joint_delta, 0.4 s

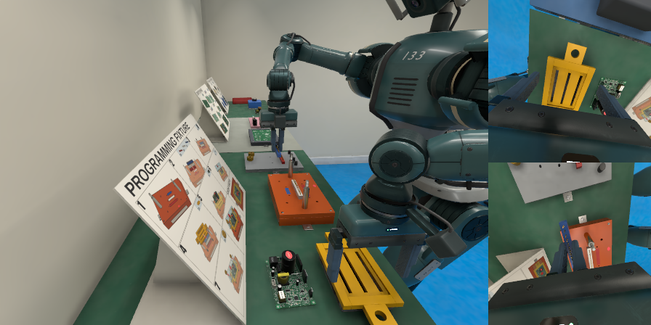R joints 109 24 -113 106 -77 71 -13, 413 -65 135, 0 0 -100, -100 0 0, 11. L joints 101 86 -116 124 -99 77 -49, 329 369 72, 0 0 -100, 100 2 0, 110. Torso joints 377. Base. Camera 540 643 400, -2 -91 -41, -100 4 -2

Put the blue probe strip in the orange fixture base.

R458348509417495474574489 L499500499500499498500500 T501
